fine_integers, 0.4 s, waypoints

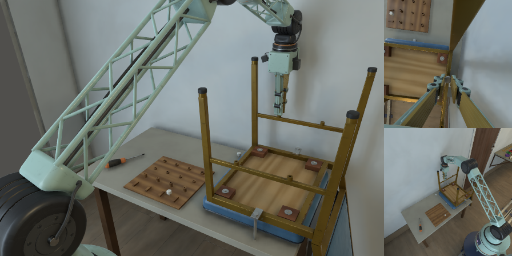R 613 -800 291, 1 0 -100, 67 -74 0, 18. Base. Camera -447 -189 803, 87 -20 -44, -25 -97 -6
61317,-80016,29072,29305,11308,96,1763,0,0,0

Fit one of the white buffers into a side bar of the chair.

61335,-80027,27728,29301,11308,98,0,18,6,1
